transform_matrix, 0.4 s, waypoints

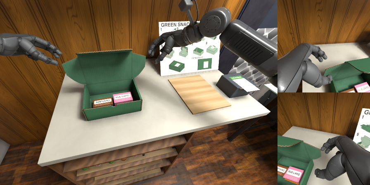R 595 -207 210, 1 59 -81, 100 -1 0, 54, tips 15 12 125, 24 81 126, 6 81 126, -10 40 66, -22 39 59. L 626 162 221, 5 -70 -71, -100 -6 0, 46, tips 15 -16 124, 24 -77 126, 6 -78 126, -10 -40 66, -21 -39 60. Base. Head -14 34. Camera 163 -23 446, 69 -20 -69, -24 -97 4
right matrix: 0.007 1.000 0.006 0.595 0.805 -0.009 0.593 -0.207 0.593 0.001 -0.805 0.210; gripper: 0.054; thumb: 0.015 0.012 0.125; index: 0.024 0.081 0.126; middle: 0.006 0.081 0.126; ring: -0.010 0.040 0.066; little: -0.022 0.039 0.059
left matrix: 0.045 -0.998 0.045 0.626 -0.712 -0.064 -0.699 0.162 0.701 -0.001 -0.714 0.221; gripper: 0.046; thumb: 0.015 -0.016 0.124; index: 0.024 -0.077 0.126; middle: 0.006 -0.078 0.126; ring: -0.010 -0.040 0.066; little: -0.021 -0.039 0.060
base: 0.000 0.000 0.000
head: -0.249 0.601

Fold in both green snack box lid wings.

right matrix: 0.025 0.999 0.024 0.634 0.707 -0.034 0.706 -0.195 0.707 -0.001 -0.707 0.223; little: -0.021 0.039 0.059
left matrix: 0.050 -0.997 0.053 0.630 -0.704 -0.073 -0.707 0.161 0.709 -0.002 -0.705 0.221; index: 0.024 -0.076 0.126; ring: -0.010 -0.040 0.065; little: -0.021 -0.039 0.059
